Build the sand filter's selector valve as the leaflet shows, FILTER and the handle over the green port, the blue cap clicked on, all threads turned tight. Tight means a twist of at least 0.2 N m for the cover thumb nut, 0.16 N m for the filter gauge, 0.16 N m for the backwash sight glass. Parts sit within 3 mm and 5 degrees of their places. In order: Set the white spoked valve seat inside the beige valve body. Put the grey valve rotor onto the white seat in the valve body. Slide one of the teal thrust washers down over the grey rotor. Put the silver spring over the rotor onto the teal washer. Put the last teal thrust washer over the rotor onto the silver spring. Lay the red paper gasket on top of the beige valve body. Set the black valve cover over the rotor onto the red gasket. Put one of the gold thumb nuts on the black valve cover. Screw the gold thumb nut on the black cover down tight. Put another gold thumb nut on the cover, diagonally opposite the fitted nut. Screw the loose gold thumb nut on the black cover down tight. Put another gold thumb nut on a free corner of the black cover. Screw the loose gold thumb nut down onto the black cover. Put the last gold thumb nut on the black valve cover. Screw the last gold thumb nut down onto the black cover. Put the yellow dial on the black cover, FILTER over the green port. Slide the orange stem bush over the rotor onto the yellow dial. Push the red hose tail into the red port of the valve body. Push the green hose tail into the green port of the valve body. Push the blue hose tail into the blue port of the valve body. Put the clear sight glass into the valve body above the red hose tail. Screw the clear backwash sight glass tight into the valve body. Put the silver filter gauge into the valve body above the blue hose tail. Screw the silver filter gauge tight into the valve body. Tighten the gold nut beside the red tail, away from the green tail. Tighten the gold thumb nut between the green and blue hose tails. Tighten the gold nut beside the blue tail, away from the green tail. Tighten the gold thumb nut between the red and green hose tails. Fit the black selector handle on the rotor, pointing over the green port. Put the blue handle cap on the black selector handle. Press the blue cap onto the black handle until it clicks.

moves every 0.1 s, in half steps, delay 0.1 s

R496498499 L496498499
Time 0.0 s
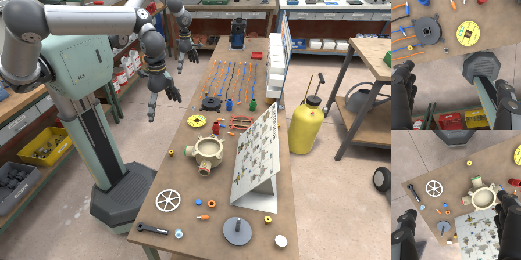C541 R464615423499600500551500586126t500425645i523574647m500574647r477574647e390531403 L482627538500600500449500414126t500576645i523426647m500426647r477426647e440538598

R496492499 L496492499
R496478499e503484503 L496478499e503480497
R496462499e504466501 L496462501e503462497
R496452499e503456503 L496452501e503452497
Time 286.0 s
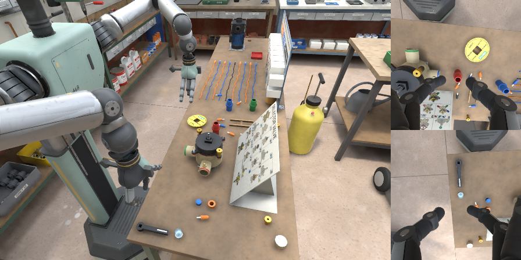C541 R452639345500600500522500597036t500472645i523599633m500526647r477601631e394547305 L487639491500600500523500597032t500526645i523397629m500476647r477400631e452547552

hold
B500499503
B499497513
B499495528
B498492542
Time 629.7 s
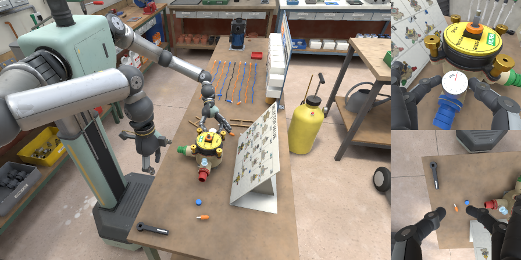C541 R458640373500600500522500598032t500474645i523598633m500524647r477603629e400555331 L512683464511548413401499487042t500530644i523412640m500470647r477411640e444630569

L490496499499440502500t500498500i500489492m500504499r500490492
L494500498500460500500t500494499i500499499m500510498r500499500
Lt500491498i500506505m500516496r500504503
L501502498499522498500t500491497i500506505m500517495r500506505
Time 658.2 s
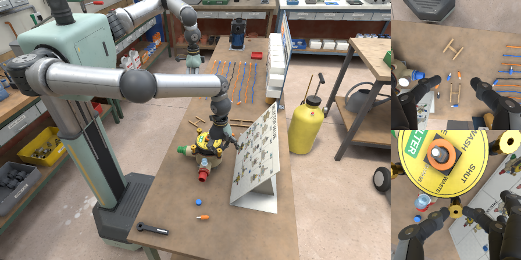C541 R516673421499600501593501536018t500481644i523578645m500517645r477578645e454574392 L492639519500600500522500597048t500534645i523398629m500468647r477397629e458554582

hold
hold
R496496499500520500500
R496496499500540500500
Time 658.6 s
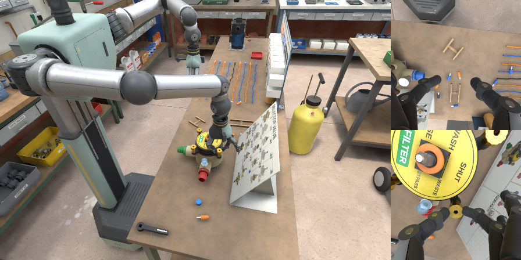C541 R516673421499600501597501524018t500481644i523578645m500517645r477578645e453575392 L492639519500600500522500597048t500534645i523398629m500468647r477397629e458554582

R497496497500548500500e505498512
R497496497500544500500
R496496499500528500500
R496496499500512500500
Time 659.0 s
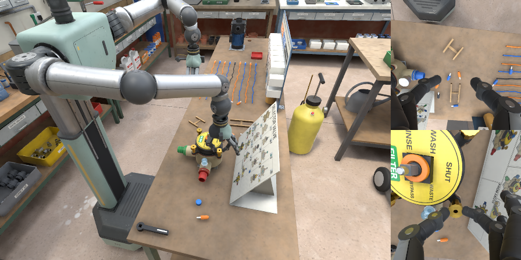C541 R516673421499600501600501494018t500481644i523578645m500517645r477578645e453575392 L492639520500600500522500597048t500534645i523398629m500468647r477397629e458553582

hold
hold
R496496499500500500500t500521491m500468483
Rt500507498m500488496
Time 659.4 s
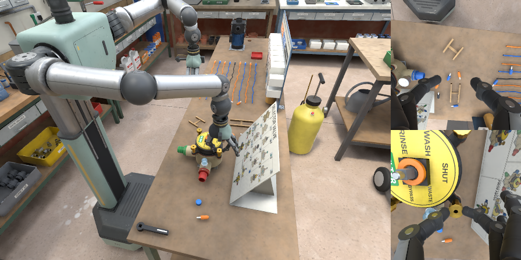C541 R516673421499600501599501490018t500481644i523578645m500517645r477578645e453576392 L492639519500600500522500597048t500534645i523398629m500468647r477397629e458554582

R496494499500500500500t500499500m500500501
Rm500501500
R496494499500498500500t500499499
Rm500500499
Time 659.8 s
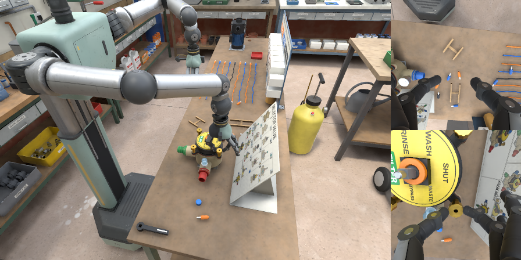C541 R516673421498600500600502491022t500479644i523578645m500519647r477578645e454575392 L492639520500600500522500597048t500534645i523398629m500468647r477397629e458554582

Rt500497500m500502499
Rt500497500
Rt500498500
Rt500498501i500511494m500502501r500511494
Rt500498501i500517491m500503501r500515491
Rt500498501i500515492r500516491
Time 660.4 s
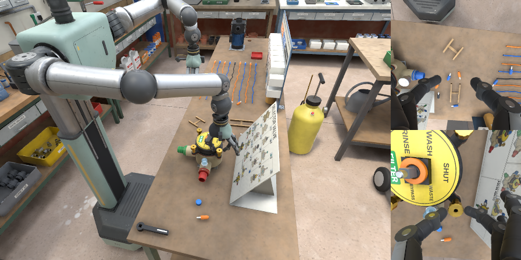C541 R516672421498600500600502491027t500477644i523579644m500521646r477579645e454575392 L492639520500600500522500597048t500534645i523398629m500468647r477397629e458554582

Ri500513492r500515490
R496500499t500499500i500510492r500511492
Rt500499500r500507494
Ri500505495
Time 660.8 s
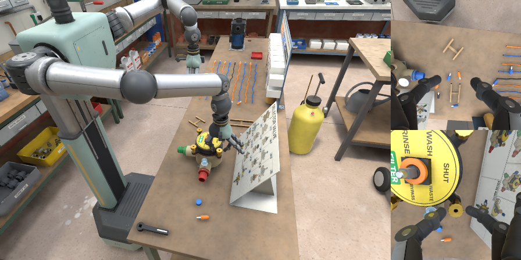C541 R516673421498600500600502491031t500475645i523597634m500524646r477598633e454575392 L492639520500600500522500597048t500534645i523398629m500468647r477397629e458554582

hold
Rr500503497
R496496499501478498500r500503497
R496494499501442498500
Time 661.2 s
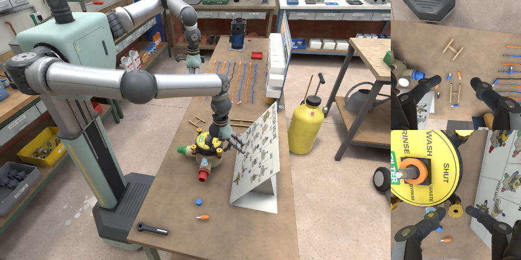C541 R516673421498600500600502491032t500474645i523602629m500524646r477600631e454575392 L492639520500600500522500597048t500534645i523398629m500468647r477397629e458554582

R495494497500416500500i500501500r500503497
R495496497500406500500
R496498499500406500500e504478516
R496500499500406500500
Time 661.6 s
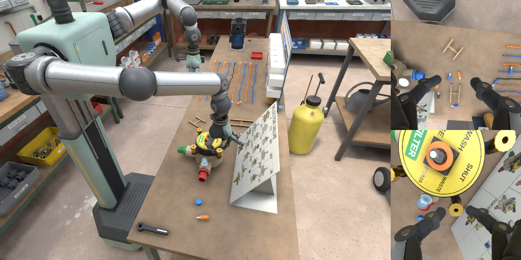C541 R516672421499600500590501544032t500474645i523603628m500524646r477600631e454572392 L492639519500600500522500597048t500534645i523398629m500468647r477397629e458554582

R496500499500426500500t500501500m500498500r500502498
R494506498500464500500t500507498i500498502m500490497r500500499
R497508497t500503500i500499500m500498500r500502498
Rt500504501m500496501r500503497
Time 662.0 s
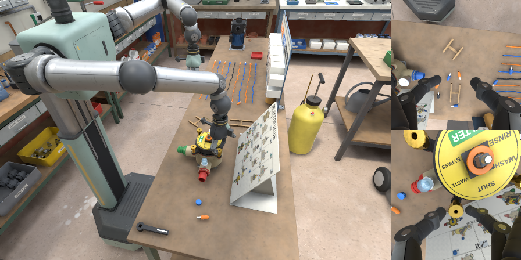C541 R516673421498600500556501583028t500475645i523603629m500522646r477599632e454568394 L492639520500600500522500597048t500534645i523398629m500468647r477397629e458554582

Rt500503501i500501499m500503501
Rt500504501
Rt500506497i500503497m500489496r500503497
Rt500517492i500499500m500471487r500501499
Rt500527486i500496503m500459476r500498502
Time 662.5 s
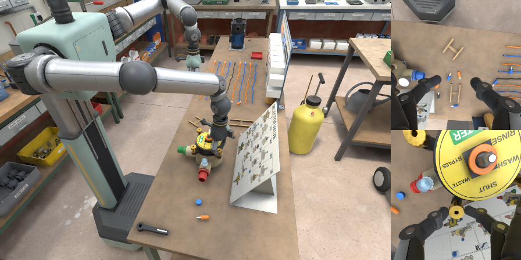C541 R516674421498600500556501583023t500480645i523600631m500521646r477598633e454569394 L492639519500600500522500597048t500534645i523398629m500468647r477397629e458554582

Rt500527485i500494504m500459475r500495504
R496496499501510498500t500528485i500495503m500459475r500495504
R496496499501530498500i500497502r500494504
R496496499500546500500
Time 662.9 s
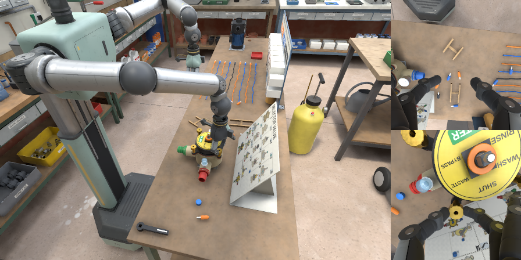C541 R516674421499600500559501581018t500482644i523590639m500517645r477594636e454569393 L492639520500600500522500597048t500534645i523398629m500468647r477397629e458554582

R496496499500550500500t500527486i500501499r500497502
R496496499500538500500r500496503
R497496497500520500500r500495503
Rr500497502
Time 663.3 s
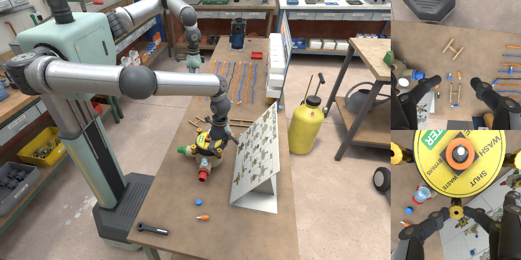C541 R516674421499600500581501559018t500482644i523585642m500518645r477590640e454572392 L492639520500600500522500597048t500534645i523398629m500468647r477397629e458554582

Rr500500499
Rr500499500
hold
Rr500495503
hold
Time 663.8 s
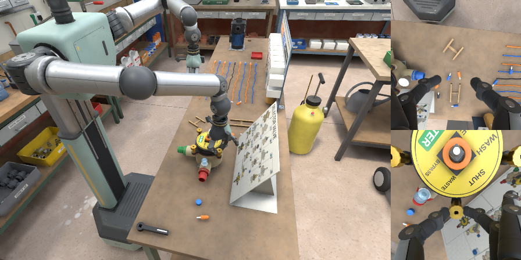C541 R516674421499600500582501558018t500482644i523584643m500518645r477585642e454572392 L492639520500600500522500597048t500534645i523398629m500468647r477397629e458554582

R497494497
hold
hold
R499496498500522500500
R499496498500544500500
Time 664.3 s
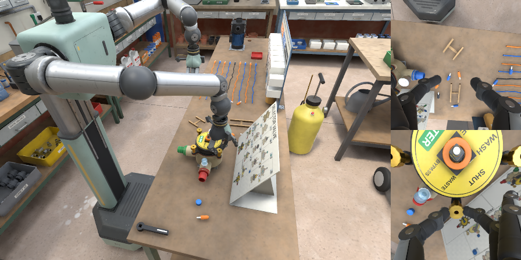C541 R516674421499600500582501558018t500482644i523584643m500518645r477581644e454572392 L492639520500600500522500597048t500534645i523398629m500468647r477397629e458554582

R496494499500552500500
R496496499500548500500
R496496499500532500500
hold
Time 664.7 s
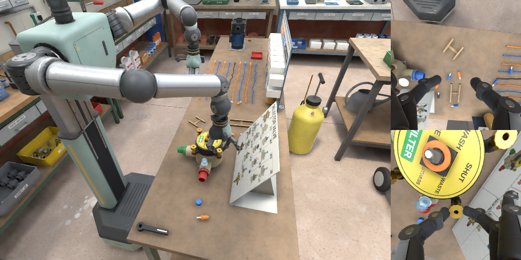C541 R516674421499600501596501530019t500481644i523584643m500518645r477581644e454574392 L492639519500600500522500597048t500534645i523398629m500468647r477397629e458554582

hold
hold
hold
R497494497t500514494i500503499m500477490
R497494497500502500500t500499500i500501500m500499500e503492511
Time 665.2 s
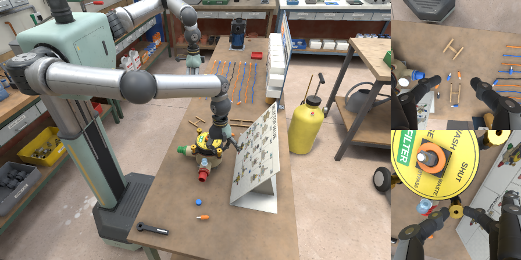C541 R516674421499600501597501525019t500481644i523584643m500518645r477581644e453575392 L492639519500600500522500597048t500534645i523398629m500468647r477397629e458554582

R496494499m500501500e505494512
R496492499500500500500i500498501
R496494499500498500500t500500499
Ri500499500m500500499r500501499
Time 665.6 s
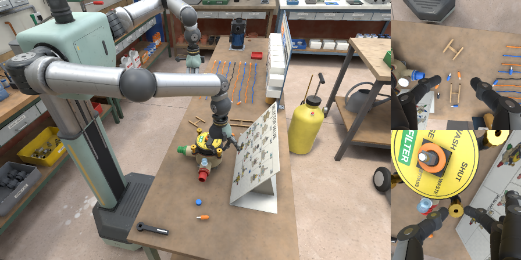C541 R516673421499600501597501526024t500479644i523584643m500521646r477581644e454573392 L492639520500600500522500597048t500534645i523398629m500468647r477397629e458554582

Rt500497500i500504498m500503500r500504498
hold
Rm500502500
Ri500506496m500501500r500507496
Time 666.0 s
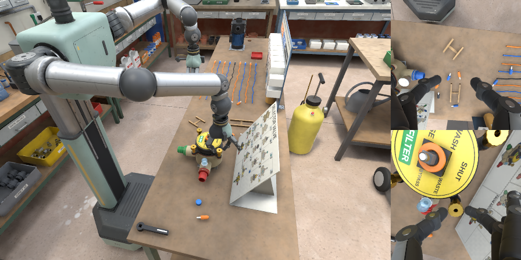C541 R516673421499600500597501526028t500477644i523587641m500523646r477585642e454573392 L492639520500600500522500597048t500534645i523398629m500468647r477397629e458554582

Rt500498501i500508494m500501501r500510494
Rt500498501i500510492r500509494
Ri500510492m500501501
R496500499i500509493m500501500r500504497
Rt500499500r500504497
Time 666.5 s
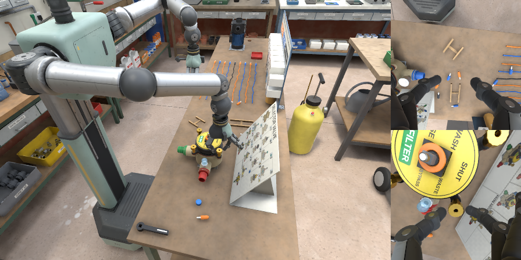C541 R516673421499600500597501526031t500475645i523596634m500524647r477594637e454573392 L492639520500600500522500597048t500534645i523398629m500468647r477397629e458554582

Ri500503497r500504496
R496498499r500504496
Rr500504497
R496482499t500499500i500501499
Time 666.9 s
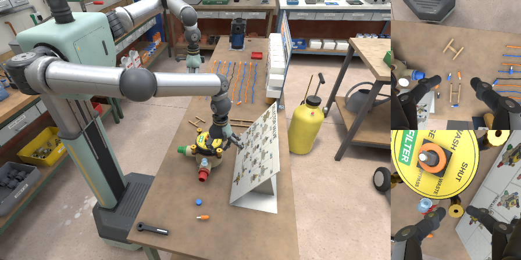C541 R516673421499600500597501526032t500474645i523602630m500524647r477596635e454573392 L492639520500600500522500597048t500534645i523398629m500468647r477397629e458554582

R496456499
R489436510500492500500r500504497e501456496
R476432529500476500500r500504496e498442499
R462448552500460500500e499452510
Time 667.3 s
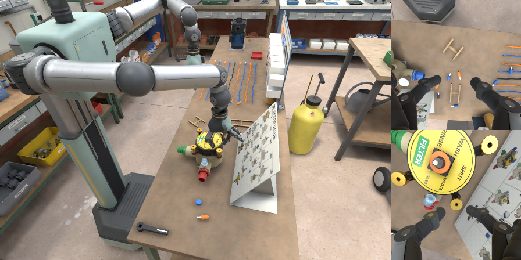C541 R515663423499600500595501531033t500474645i523603629m500524647r477600632e453568390 L492639519500600500522500597048t500534645i523398629m500468647r477397629e458554582

R452474574500444500500e501468519
R447498585500436500500
R447510585499436502500
R450514582500438500500
